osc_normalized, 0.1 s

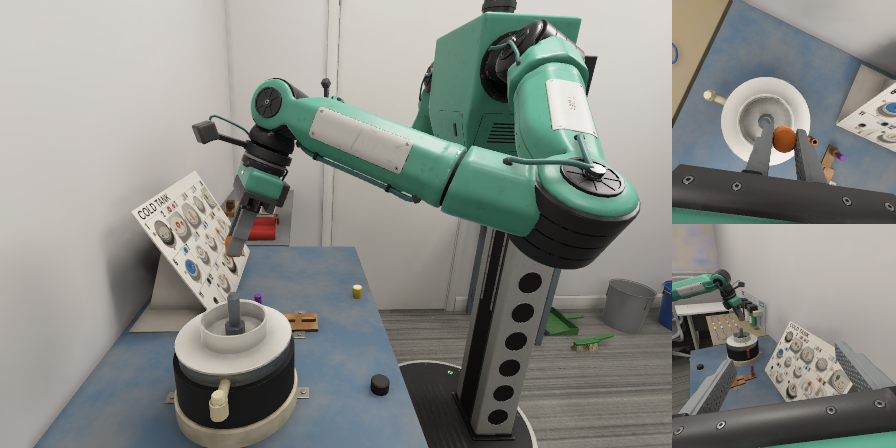R 514 -222 432, 44 89 -8, 88 -42 21, 110. L 591 439 265, 35 11 -93, 30 -95 0, 23. Base. Camera 466 941 471, -5 -95 -32, -100 4 4

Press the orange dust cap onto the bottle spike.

[0.000, 0.003, 0.001, 0.000, 0.000, 0.000, -1.00, -0.004, 0.041, -0.051, 0.000, 0.000, 0.000, 0.99, 0.000, 0.000, 0.000]
